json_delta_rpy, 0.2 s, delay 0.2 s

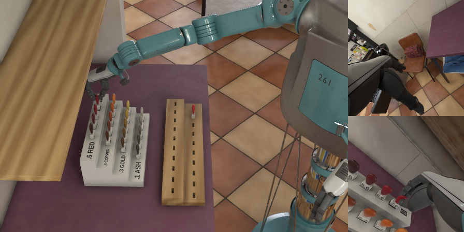R 484 -678 181, 7 -10 -99, 64 -76 12, 4, tips 15 37 124, 24 56 125, 7 58 125. L 372 171 270, 0 0 -100, -100 0 0, 96, tips 15 12 123, 21 -106 124, 4 -106 125. Base. Camera 1169 433 1247, -51 -54 -67, -72 69 0

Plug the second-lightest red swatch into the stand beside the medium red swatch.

{"right": {"position": {"x": 0.0, "y": -0.1, "z": -0.8}, "grip": 0.00}}
